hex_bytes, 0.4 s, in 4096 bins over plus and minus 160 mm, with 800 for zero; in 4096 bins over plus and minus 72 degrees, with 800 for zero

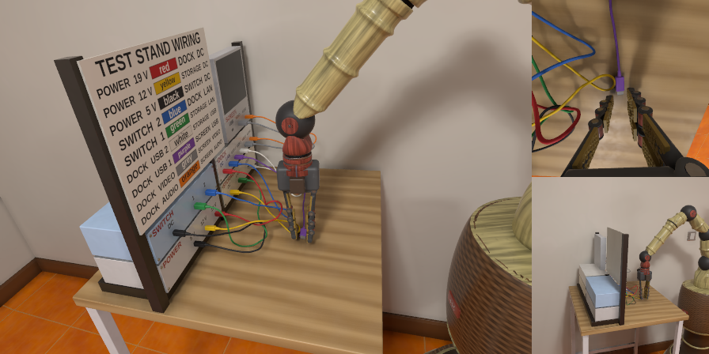R 34 513 649, -1 100 -6, 99 0 -16, 25. Base. Camera 549, -5 48 88, 99 10 0

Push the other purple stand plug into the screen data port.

80980986D8078087FFCFE800800800
